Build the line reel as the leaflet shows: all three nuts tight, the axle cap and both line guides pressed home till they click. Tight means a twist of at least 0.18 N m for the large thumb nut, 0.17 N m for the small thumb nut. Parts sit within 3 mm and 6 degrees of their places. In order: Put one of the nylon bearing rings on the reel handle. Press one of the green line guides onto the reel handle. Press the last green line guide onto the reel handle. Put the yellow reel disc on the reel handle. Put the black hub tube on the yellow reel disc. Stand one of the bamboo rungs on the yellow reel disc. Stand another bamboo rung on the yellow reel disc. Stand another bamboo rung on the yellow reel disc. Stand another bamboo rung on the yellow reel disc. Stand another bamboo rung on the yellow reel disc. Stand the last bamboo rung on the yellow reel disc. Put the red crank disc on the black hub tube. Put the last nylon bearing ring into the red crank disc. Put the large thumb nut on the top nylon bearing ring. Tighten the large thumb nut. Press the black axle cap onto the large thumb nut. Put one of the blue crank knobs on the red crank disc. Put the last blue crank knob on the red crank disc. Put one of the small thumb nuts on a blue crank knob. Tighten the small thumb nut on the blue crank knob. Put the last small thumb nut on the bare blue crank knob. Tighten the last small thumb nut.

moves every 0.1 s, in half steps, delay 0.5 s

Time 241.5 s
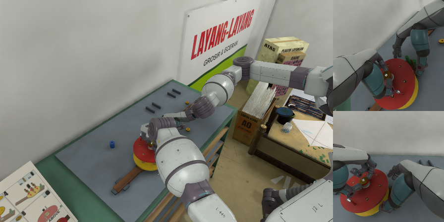C539 R510691434466583456427506568100t522498653i533618655m509618654e621637528 L495686416499600501554501416014t525466633i526420635m509444586e554631289

Lt497490498i504509497
Lt498490498i503509497
Lt499490497
Lt497499500i503500500
Lt496503500i503497500
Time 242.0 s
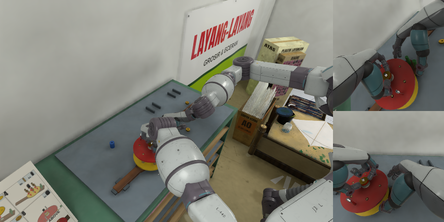C539 R510691434466583456427506568100t522498653i533618655m509618654e621637528 L495686416499600501554501416011t518465633i533422635m509444586e554631289

Li502496500
Lt502504500i498495500
Lt509504500i493494500
Lt514504500i488494500
Lt513503500i489496500
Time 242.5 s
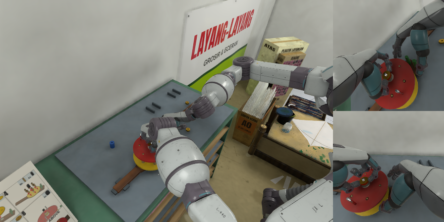C539 R510691434466583456427506568100t522498653i533618655m509618654e621637528 L495686416499600501554501416007t511462634i540425635m509444586e555631289

Lt508499499i493501499
Lt503495499i497507499
Lt501491498i499510498
Lt499492498i500509498
Li502508498
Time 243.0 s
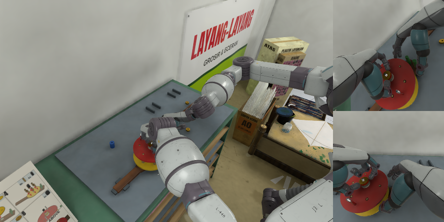C539 R510691434466583456427506568100t522498653i533618655m509618654e621637528 L495686416499600501554501416017t520468634i532416635m509444586e554631289

Lt497492498i503508498
Lt497492498i504508498
Lt496491498i504508498
Lt496491497i505509497
Lt496490497i504509497
